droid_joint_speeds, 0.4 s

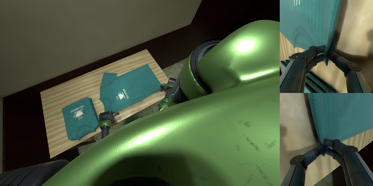R joints 55 -10 90 -4 -83 -51, 321 -471 37, 56 -3 -83, 82 -5 56, 0, tips 0 -9 144, 12 3 146, -12 3 146. L joints -21 -22 99 2 -83 17, 354 138 36, 56 -3 -83, -83 5 -56, 0, tips 0 7 145, 12 -10 147, -12 -10 147. Torso joints 795. Base. Camera 79 -30 975, 31 -19 -93, -52 -85 0

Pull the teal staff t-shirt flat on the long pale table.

[0.04, -0.01, -0.04, -0.04, 0.04, -0.03, 1.00, 0.000, 0.000, 0.000, 0.000, 0.000, 0.000, 0.000, 0.000, 0.000, -0.02, 0.00, -0.05, 0.02, 0.00, 0.01, 1.00, 0.000, 0.000, 0.000, 0.000, 0.000, 0.000, 0.000, 0.000, 0.000, 0.000, 0.000, 0.000, 0.000]
